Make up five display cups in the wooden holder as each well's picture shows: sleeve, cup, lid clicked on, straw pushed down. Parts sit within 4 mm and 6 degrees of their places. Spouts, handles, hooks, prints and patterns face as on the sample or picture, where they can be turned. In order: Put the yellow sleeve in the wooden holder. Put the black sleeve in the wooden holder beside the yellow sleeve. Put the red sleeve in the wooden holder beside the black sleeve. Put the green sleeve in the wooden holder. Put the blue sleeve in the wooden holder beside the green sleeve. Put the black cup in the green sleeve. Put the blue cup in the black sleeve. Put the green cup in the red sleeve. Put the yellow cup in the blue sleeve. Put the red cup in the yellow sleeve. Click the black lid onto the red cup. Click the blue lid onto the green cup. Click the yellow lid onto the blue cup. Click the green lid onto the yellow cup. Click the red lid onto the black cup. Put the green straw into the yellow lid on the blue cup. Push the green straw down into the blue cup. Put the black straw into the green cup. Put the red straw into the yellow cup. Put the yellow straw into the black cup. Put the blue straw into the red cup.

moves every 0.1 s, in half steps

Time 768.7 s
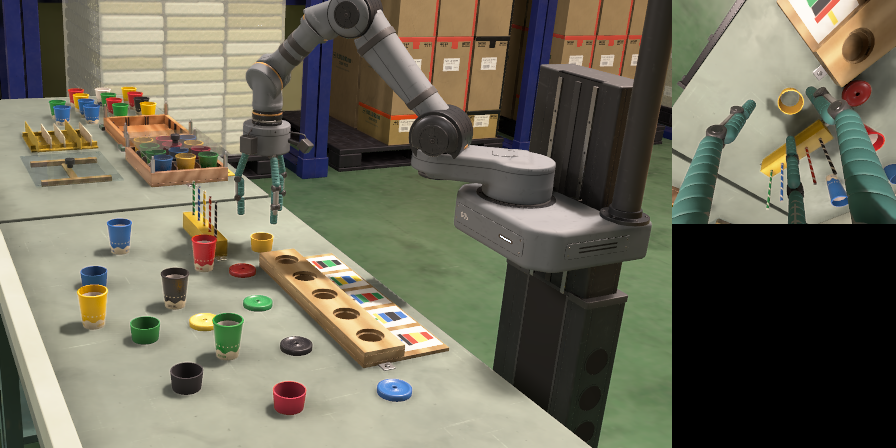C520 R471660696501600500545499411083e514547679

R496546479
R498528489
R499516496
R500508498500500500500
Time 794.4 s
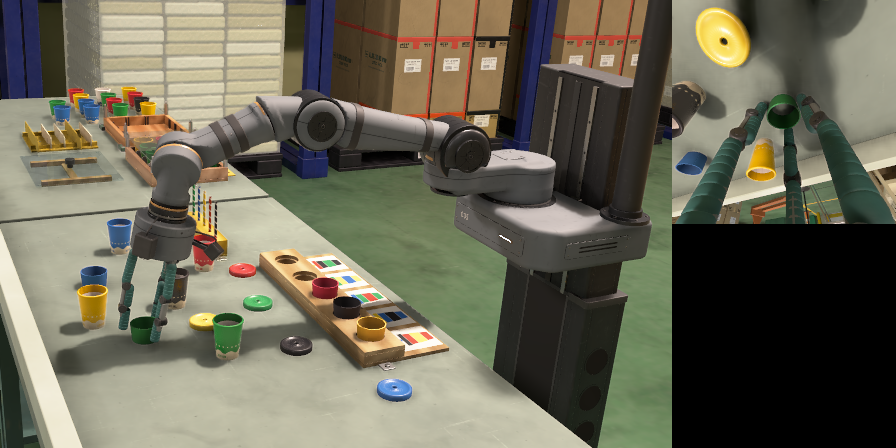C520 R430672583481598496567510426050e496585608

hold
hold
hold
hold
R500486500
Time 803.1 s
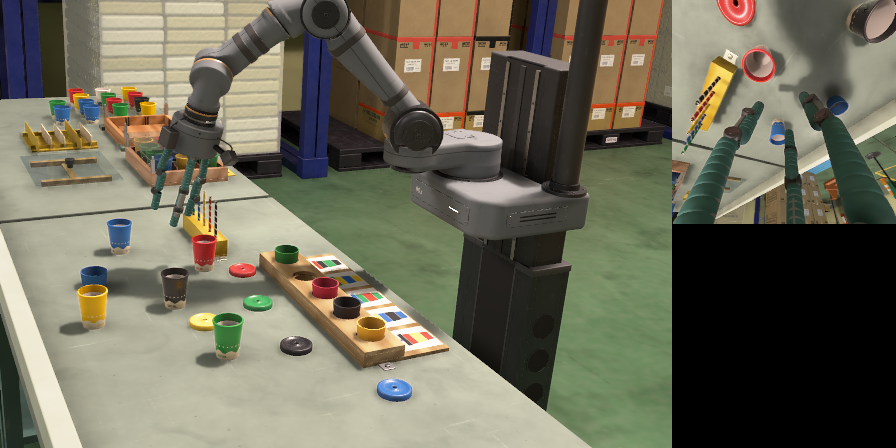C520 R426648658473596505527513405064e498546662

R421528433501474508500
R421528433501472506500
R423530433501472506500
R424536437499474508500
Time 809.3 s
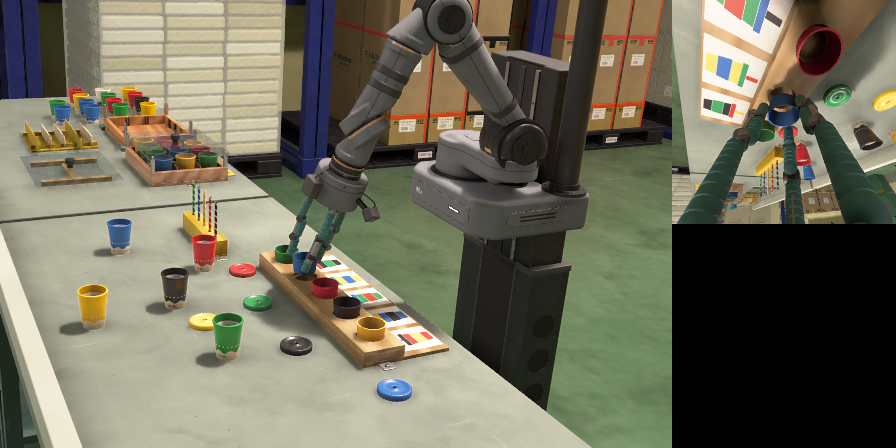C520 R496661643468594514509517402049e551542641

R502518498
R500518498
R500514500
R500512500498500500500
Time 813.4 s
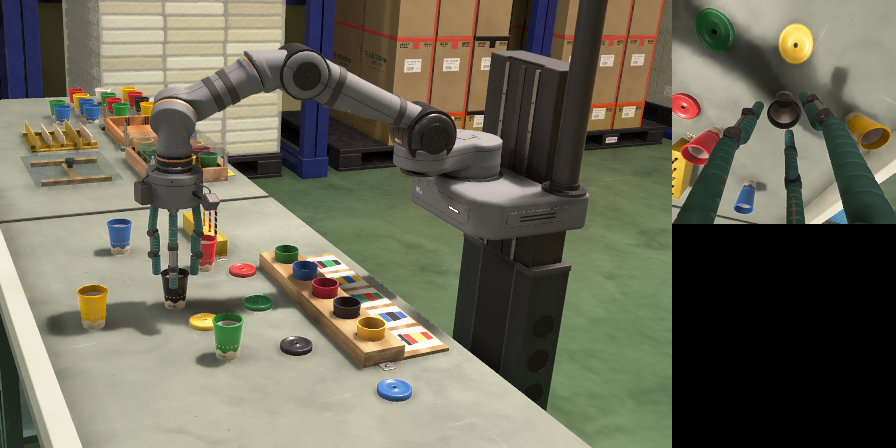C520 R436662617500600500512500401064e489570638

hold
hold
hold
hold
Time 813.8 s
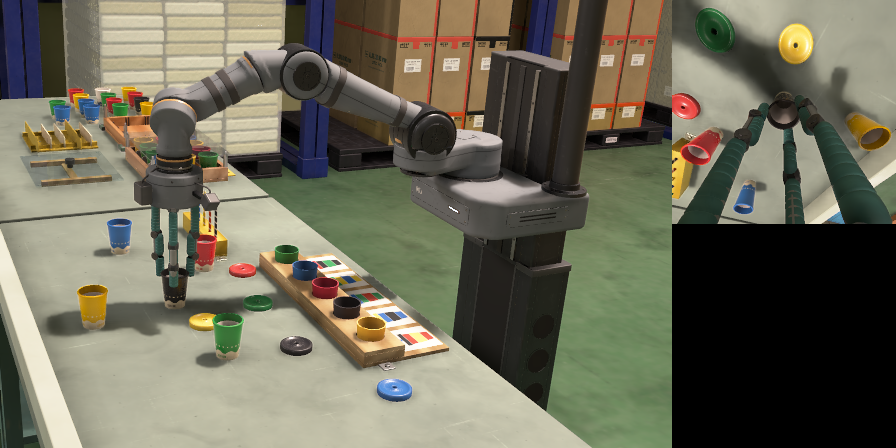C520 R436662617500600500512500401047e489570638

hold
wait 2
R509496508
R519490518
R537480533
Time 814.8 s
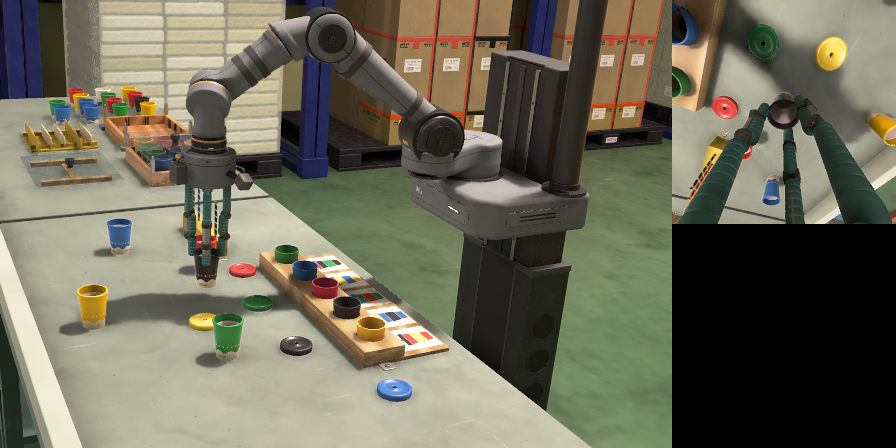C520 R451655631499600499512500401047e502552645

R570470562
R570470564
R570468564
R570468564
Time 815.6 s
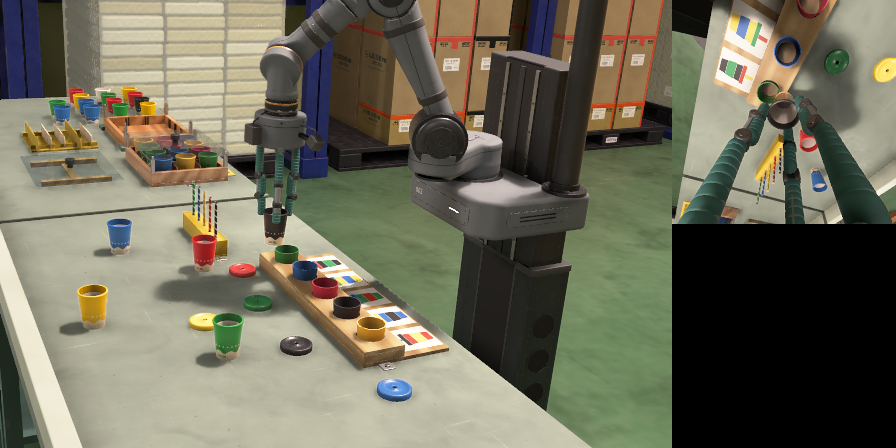C520 R481643658499600499512500401047e529533658

R531512530
R515516517
R507516507
hold
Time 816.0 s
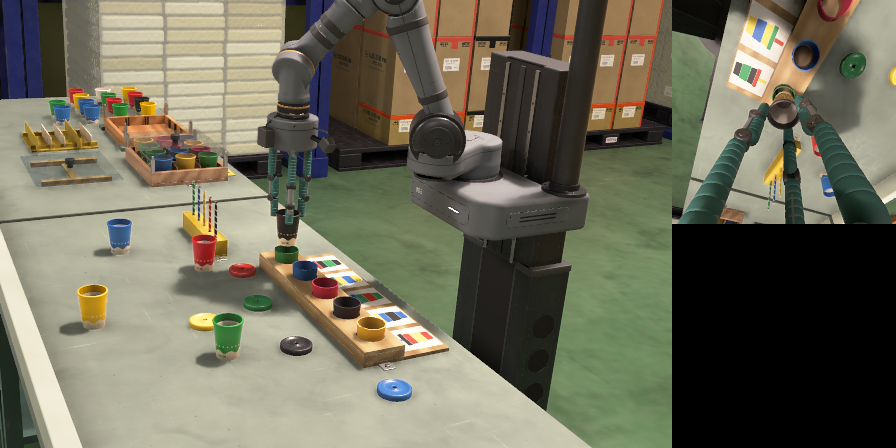C520 R486646663499600500512500401047e530533659

hold
hold
hold
R500514500
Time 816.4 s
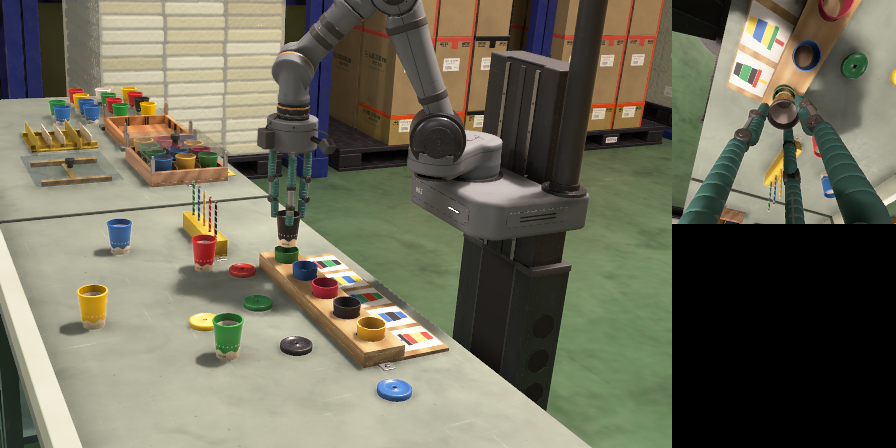C520 R486646663500600500512500401047e530533659

R500528500
R500546500
R498554500
R500546498500500502500
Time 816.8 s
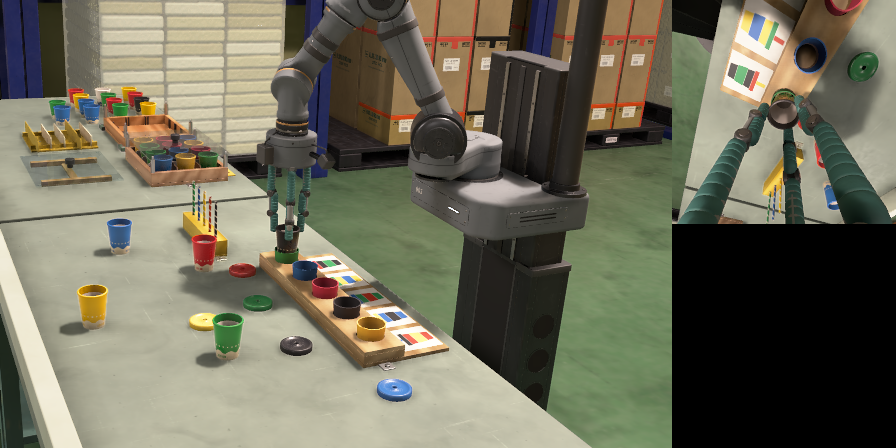C520 R486655663500600500512500401047e523536660

R502530498
R500516500
R500510502502500500517
hold
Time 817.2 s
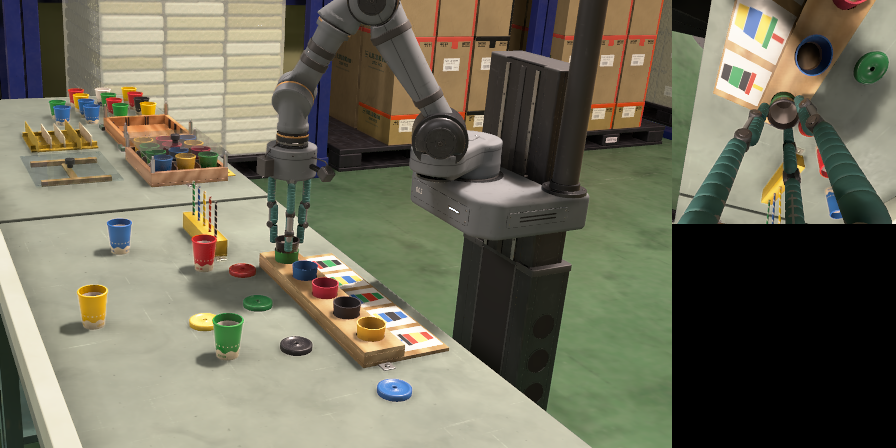C520 R486660663499600501512501401047e520538659

hold
hold
hold
hold
hold
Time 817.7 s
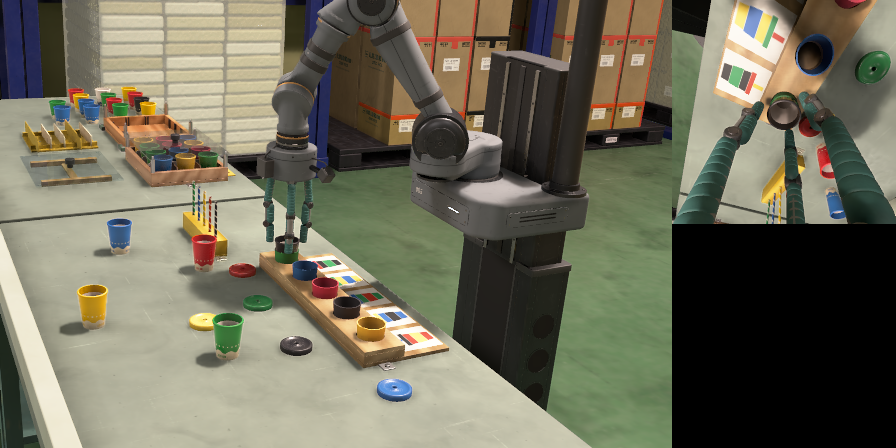C520 R486660663499600501512501401064e520538659

hold
R500486500
R496468499
R481446503500498502500
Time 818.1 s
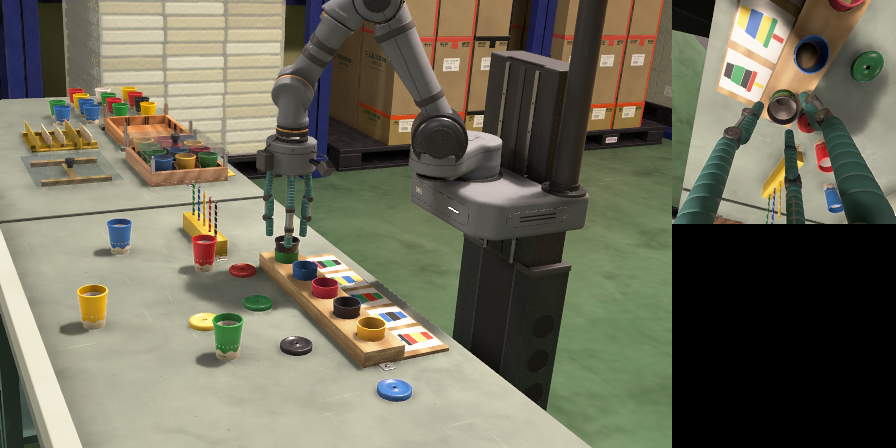C520 R485655663499600501512501401064e523537659

R462432507501496504500
R433444512501494506500
R407464518501494506500
R395484519501494506500
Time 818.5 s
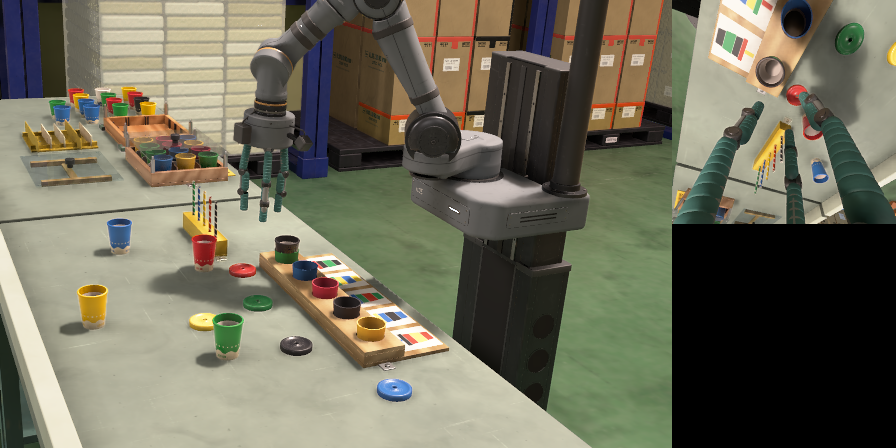C520 R469645666495600502516503401064e522535661

R392494521503494507500
R395498519503494507500
R393498519503494509500
R393500519500492510500
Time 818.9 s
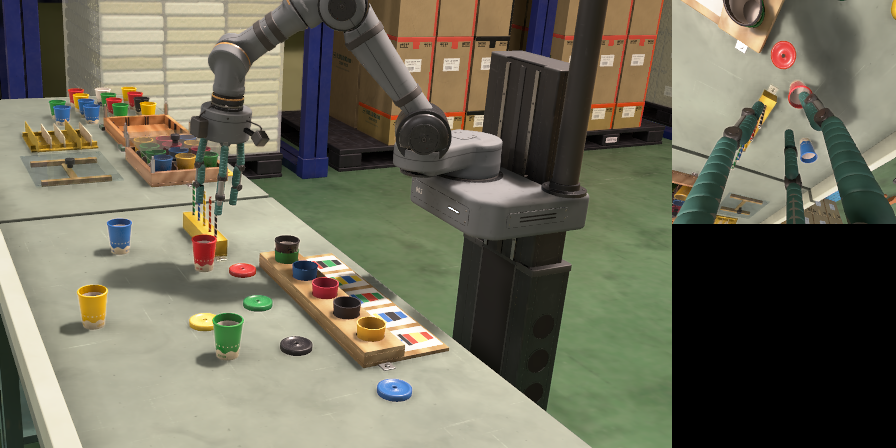C520 R446644670490599503521505402064e507542665

R392500521500492510500
R392498521503494509500
R393498519503494509500
R393502519500492510500
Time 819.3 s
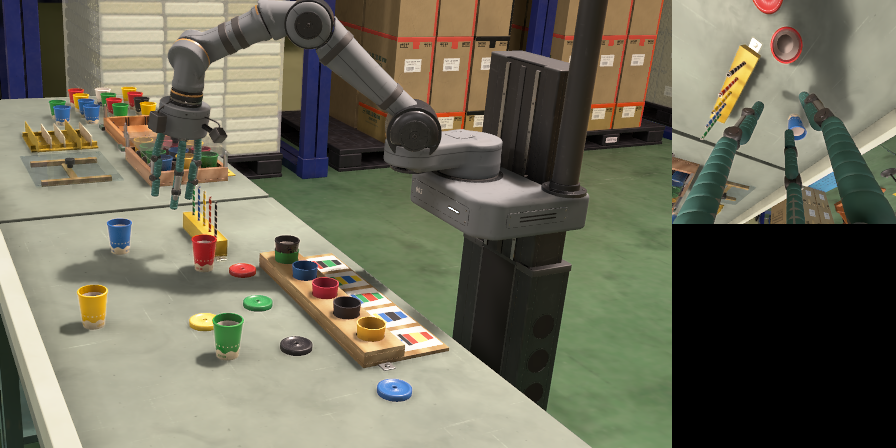C520 R423644674485599504525508404064e492552669

R392508521500492510500
R399522520503494509500
R407536518503494509500
R431544512501494508500
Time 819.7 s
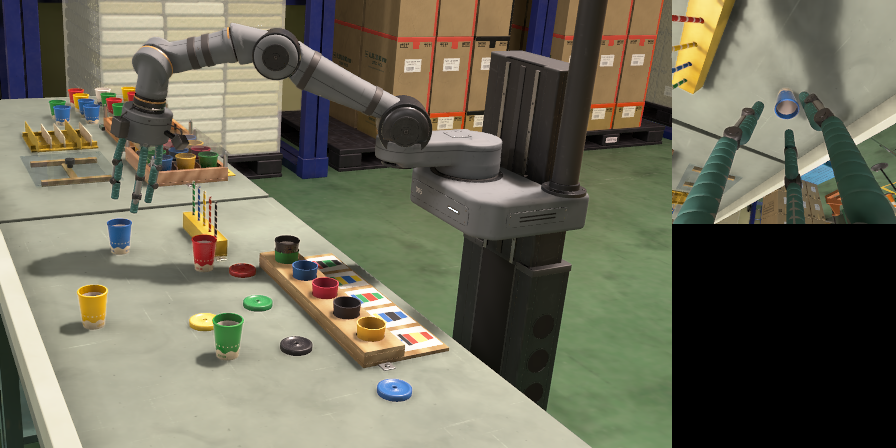C520 R402649678481598505529510405064e476568675

R458542507501496508500
R479530502
R490520500
hold
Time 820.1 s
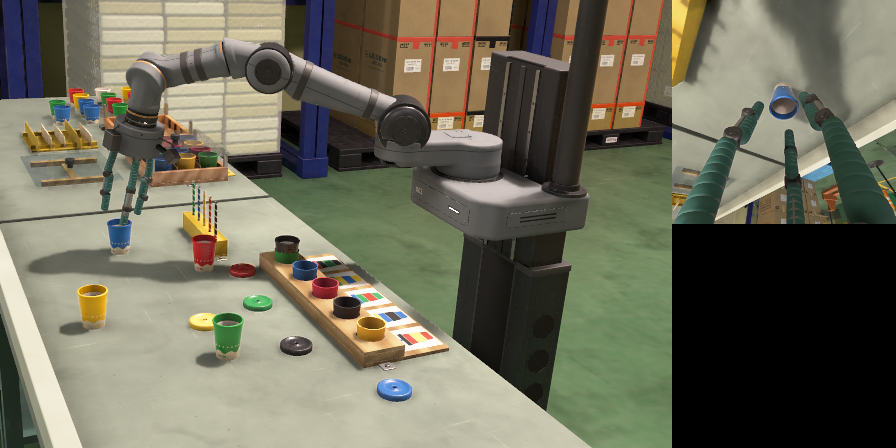C520 R398656678478597505530511405064e473576676

hold
hold
R500500500
R498504500
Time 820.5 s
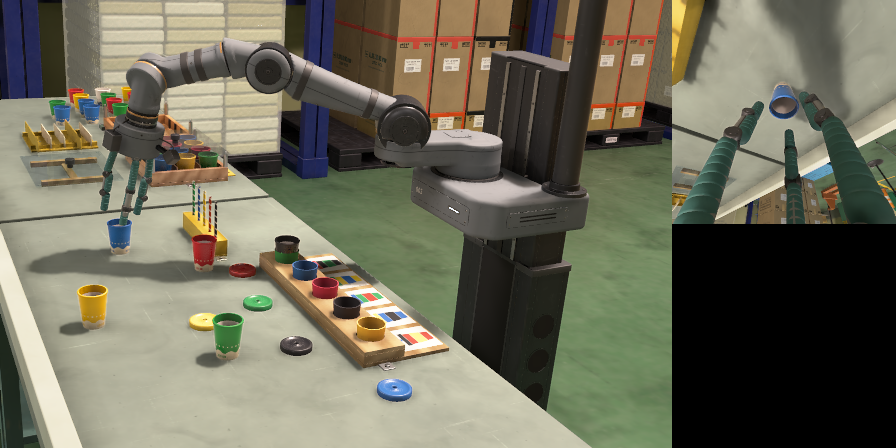C520 R398656679478597505530512405064e473576676

R496516501
R493526503
R493530503
R494528501
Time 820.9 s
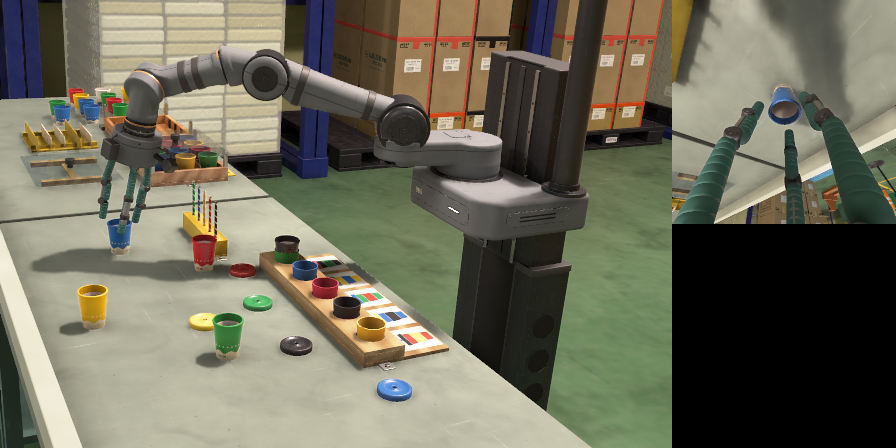C520 R397661679478597505530511405064e472579677

R496518499
hold
hold
R500498500500500500482
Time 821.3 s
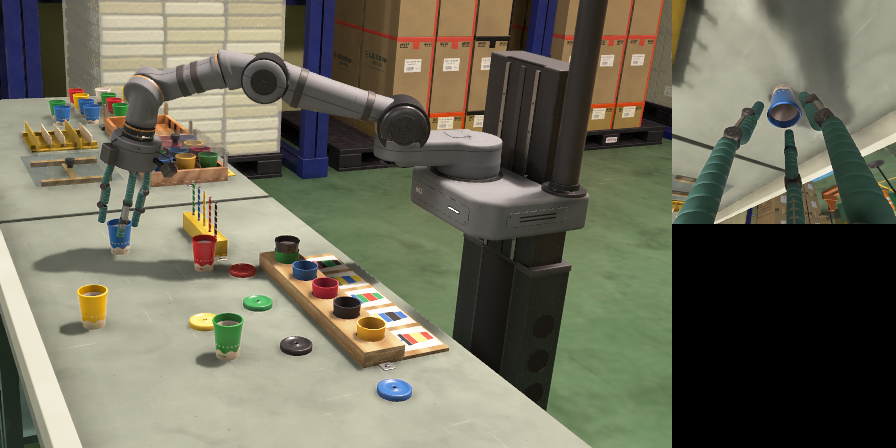C520 R396662679478597505530511405063e471581677

hold
hold
hold
hold
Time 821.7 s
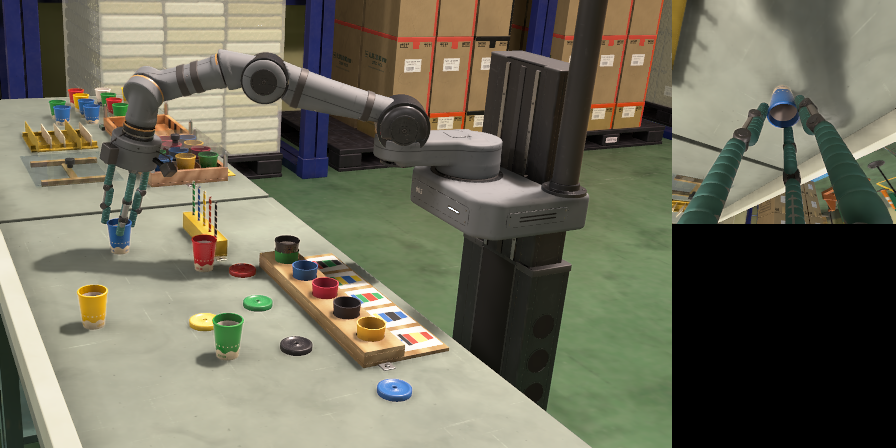C520 R396662679478597505530511405048e471581677

hold
R500502500500500500496
hold
hold
hold
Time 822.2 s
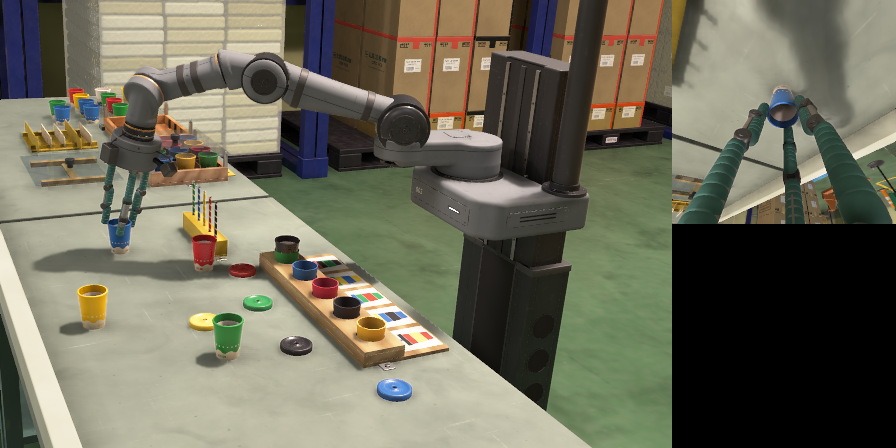C520 R396662679478597505530511405047e471581677

hold
R500486498
R500466498
R507436497
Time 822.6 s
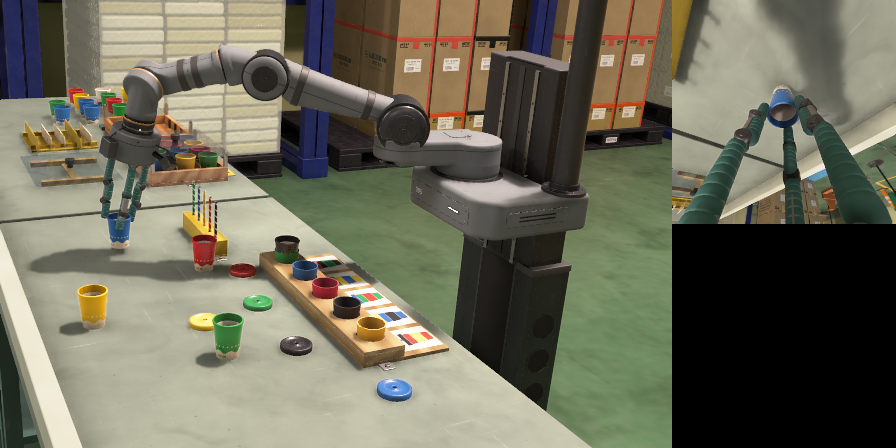C520 R397657679478597505530511405047e471579677

R518416491
R543424473e542426471
R571446454
R588470441
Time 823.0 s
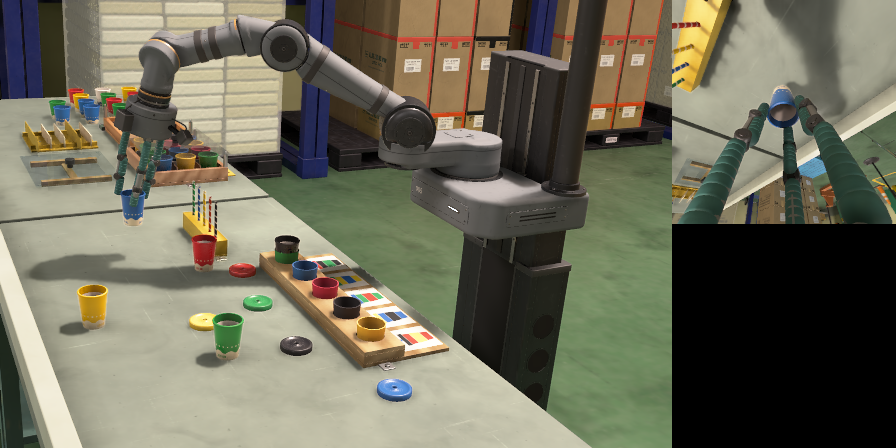C520 R407643672477597504530511405047e480564672

R594488440
R596500440500500498500
R596502440
R594502440
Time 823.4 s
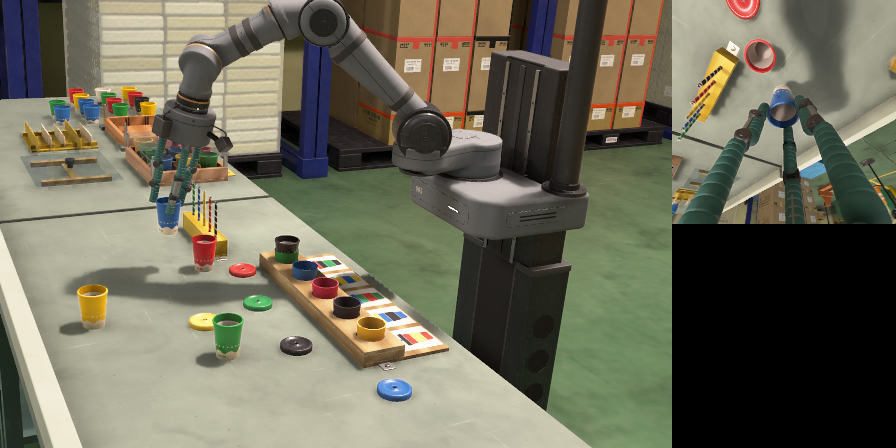C520 R428642659477597504530511405047e498549660

R594502440
R594502440
R594502442
R592502442
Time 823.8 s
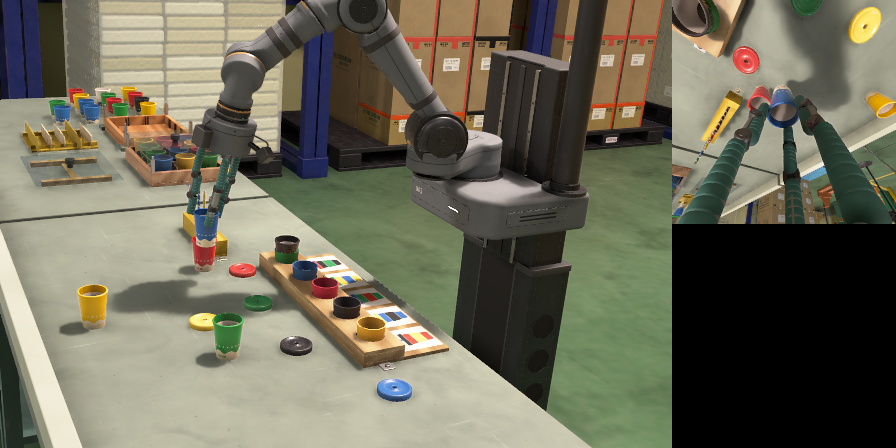C520 R449643646477597504530511405047e514541651

R592502442
R592502440
R594502440
R592500442
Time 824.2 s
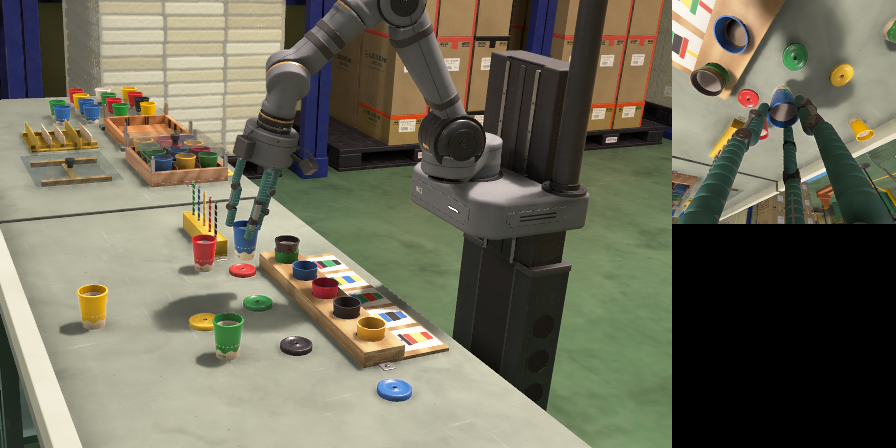C520 R470643632477597504530511405047e530536644

R592502442
R592502442
R592502442
R595502438
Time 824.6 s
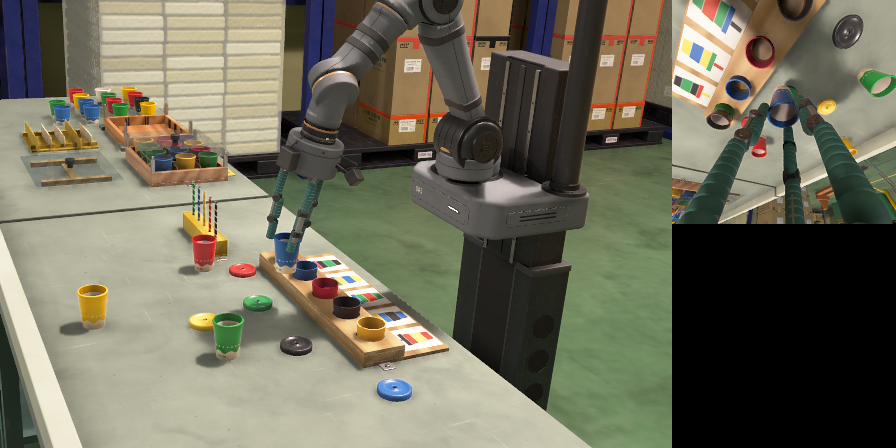C520 R490643619477597505530512405047e545534638

R594502440
R592502442
R588506443
R572510452
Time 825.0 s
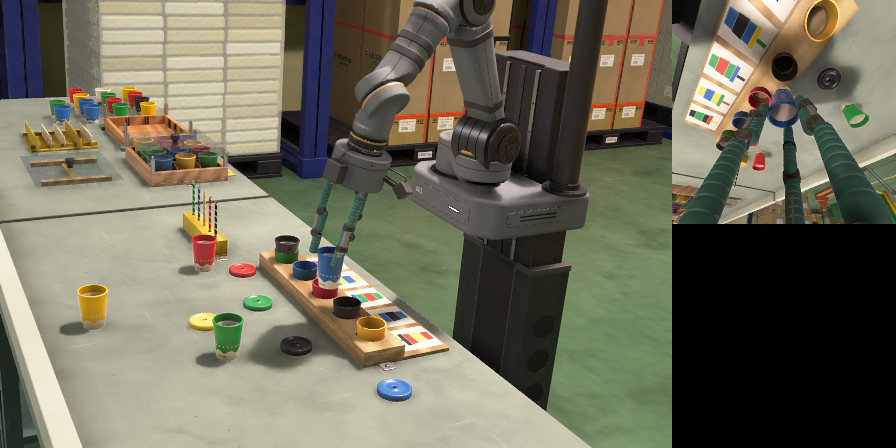C520 R510644607477597505530512405047e558533633

R555512465e534506482
R532512479
R516510491
R505506497
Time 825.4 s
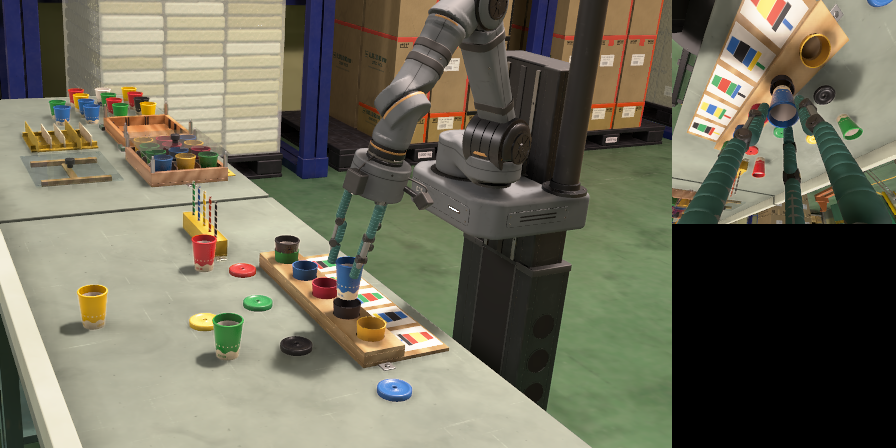C520 R516646603478597505530512405047e563534630

R500504500
hold
hold
R500512500
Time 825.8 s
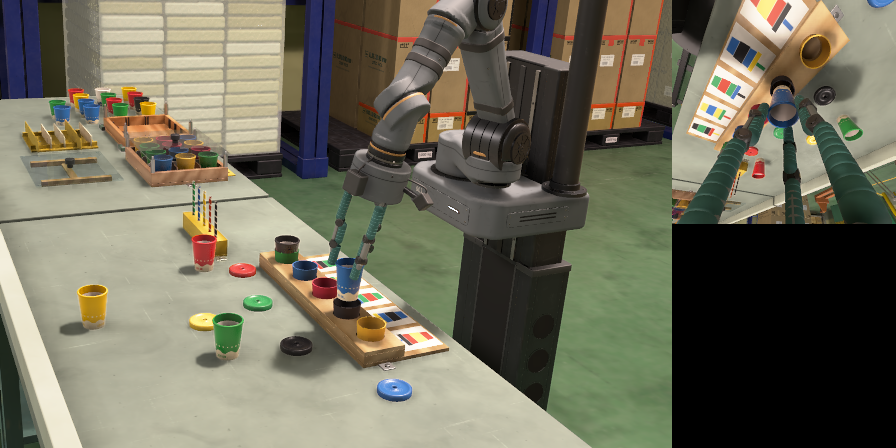C520 R516647603478597504530511405047e563534630

R500528498
R500546498
R500554498
R500546500
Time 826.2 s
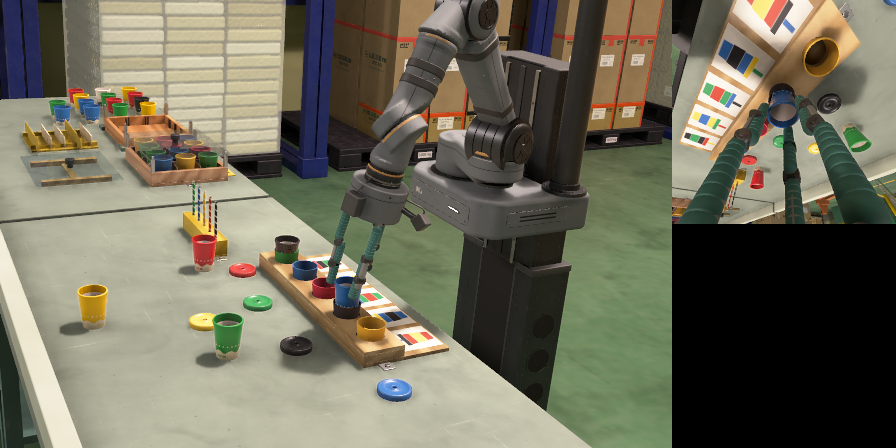C520 R516657602478597505530512405047e559538625

R500532500
R500516500
R500508500500500502516
R500504500
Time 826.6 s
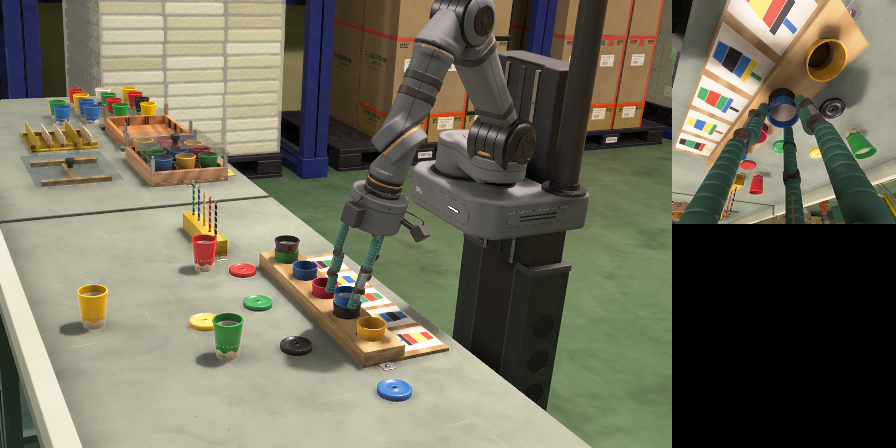C520 R516661602477597505530512405051e557540623

hold
hold
hold
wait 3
R502488500
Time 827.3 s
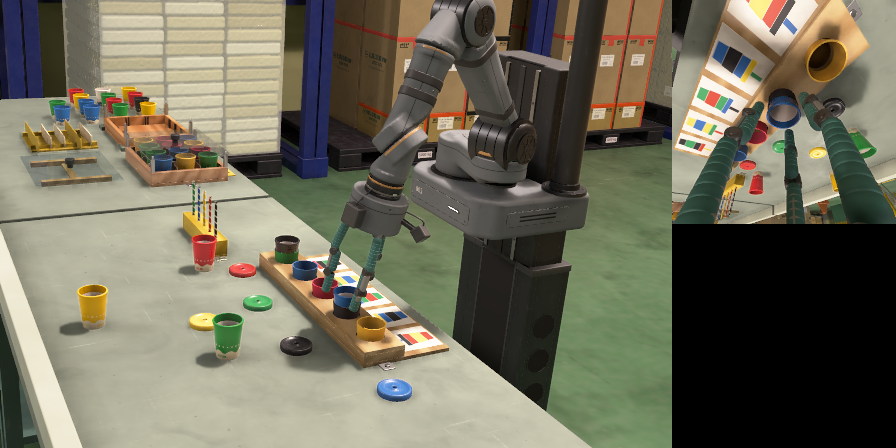C520 R516661603477597505530512405063e557540623

R504474499
R503462494
R494460489498500498500
R468470476499500494500
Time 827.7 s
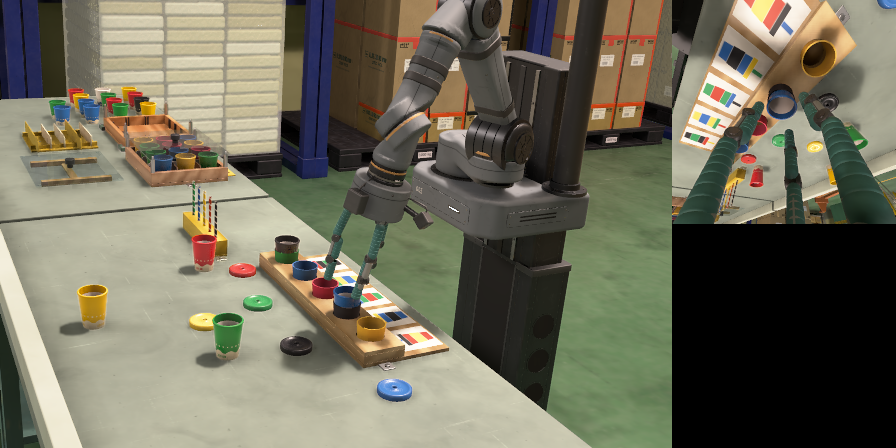C520 R516653601477597504530511405063e560537626

R440484463500500490500
R419496453498500487500
R412502449496498489500
R411506451496498489500
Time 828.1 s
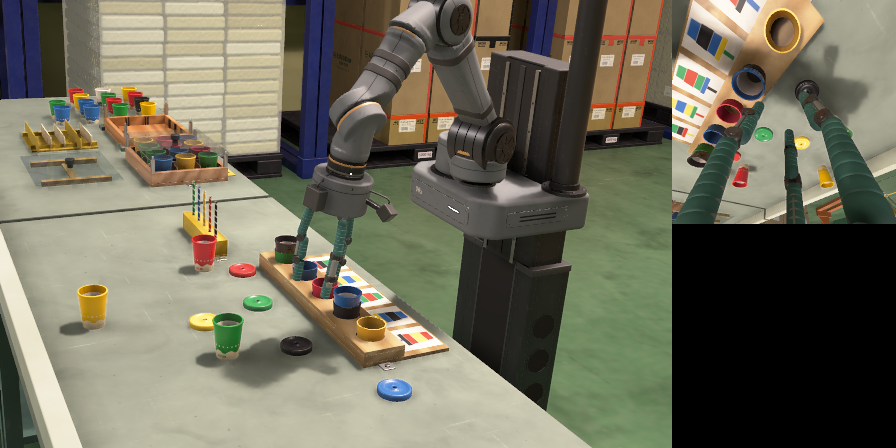C520 R501651592485599503531508405063e545541621

R413506452496500489500
R411506451496500491500
R411506451496500491500
R413508452496498491500
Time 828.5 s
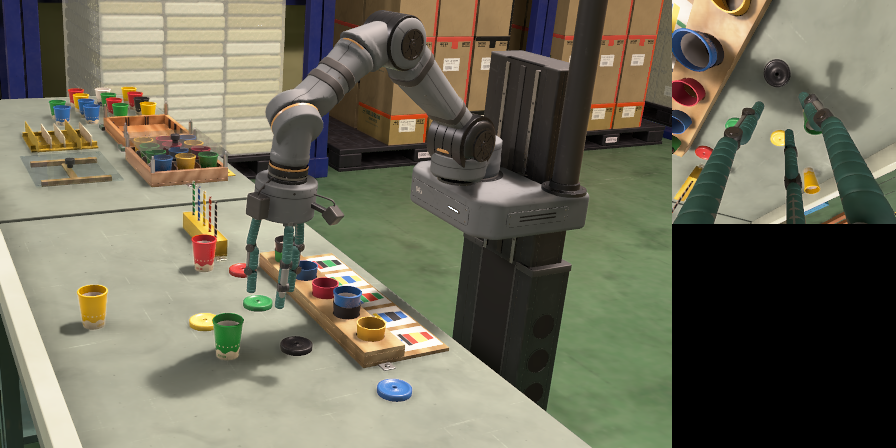C520 R482652581494600502532504405063e525553616

R419512455496498491500
R435514464497500493500
R454514473497500495500
R474512485
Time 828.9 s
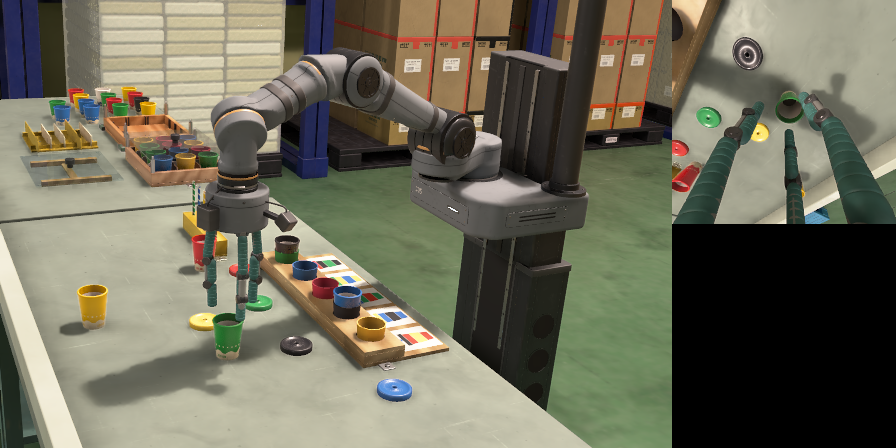C520 R468655573500600501533501406063e510568612

R485510493
R494506497
hold
hold
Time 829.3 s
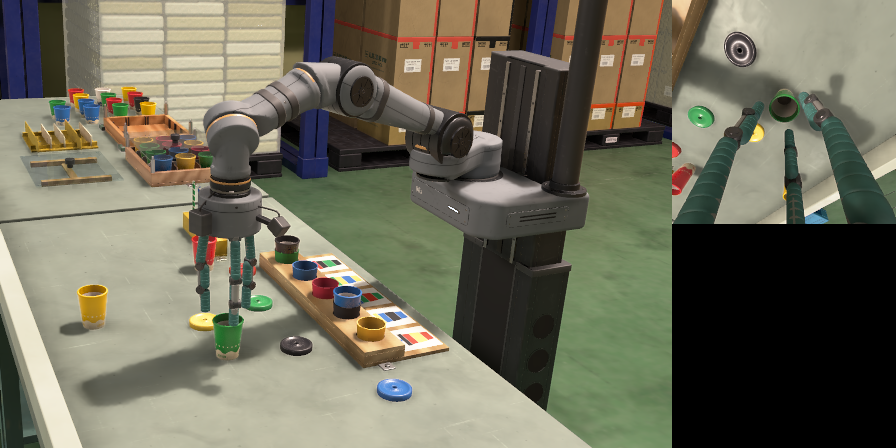C520 R466657572500600500533500406063e508570612

hold
R500512500
R500522498
R500526498
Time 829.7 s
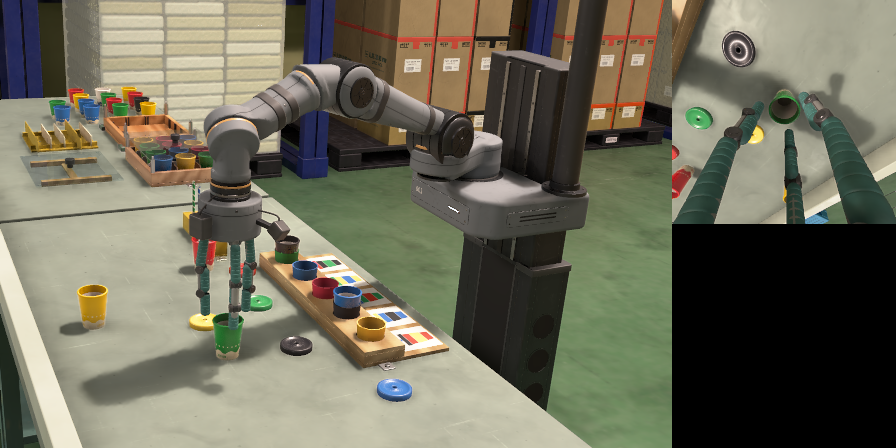C520 R466659572500600500533500406063e508571611

R500522500
R500514500
R500504500
hold
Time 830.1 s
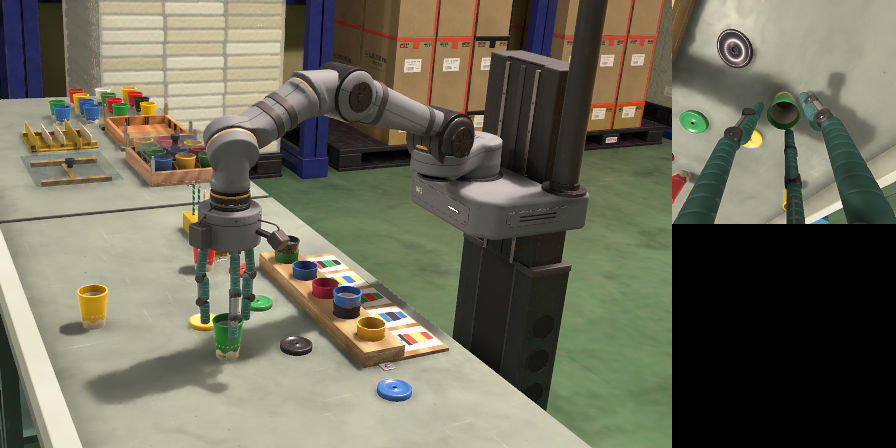C520 R466662572500600500533500406063e508573611

R500498500500500500482
R500500500
hold
hold
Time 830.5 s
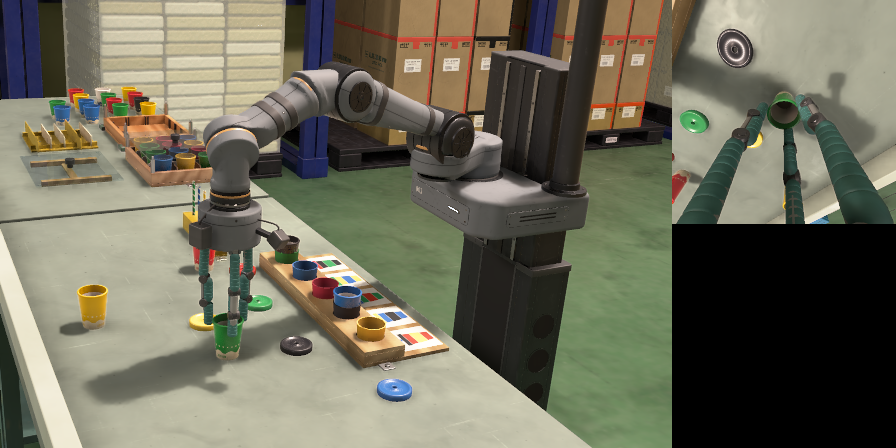C520 R466662572500600500533500406047e508573611

hold
hold
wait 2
R508494510
R520488524
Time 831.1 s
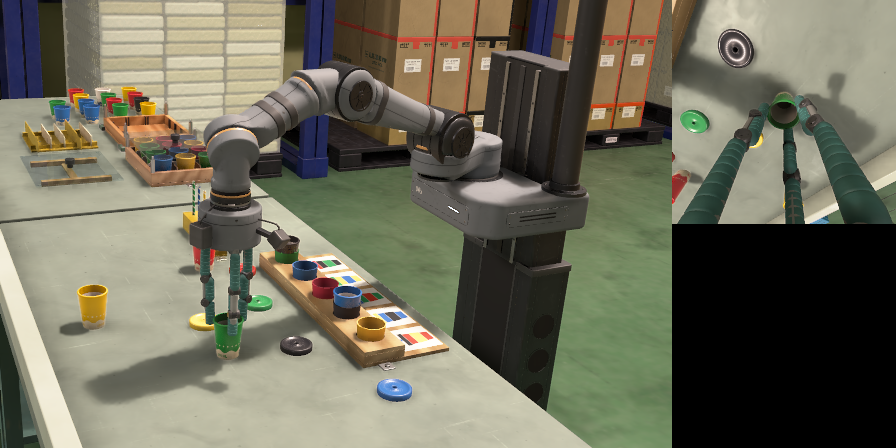C520 R467662573500600500533500406047e509571611

R536478545
R551470564e551424534
R561466576e560422541
R565464579e561424546
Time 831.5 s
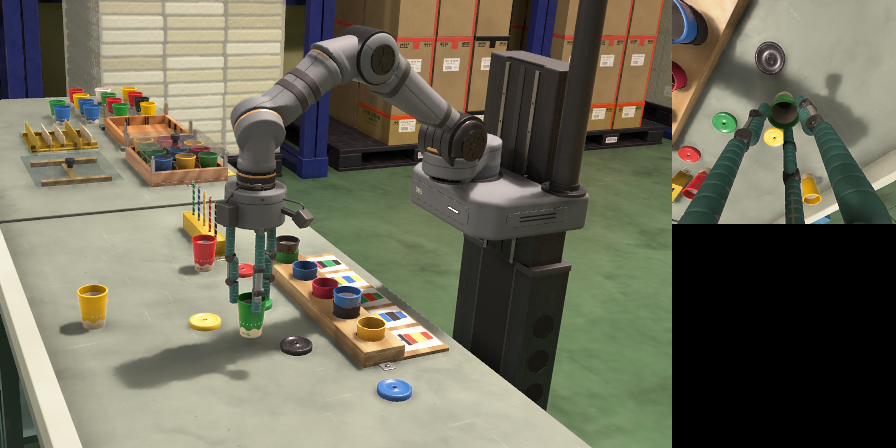C520 R477656586499600499533499406046e519555619

R565464581e560430548
R564464583
R564464583
R565464581
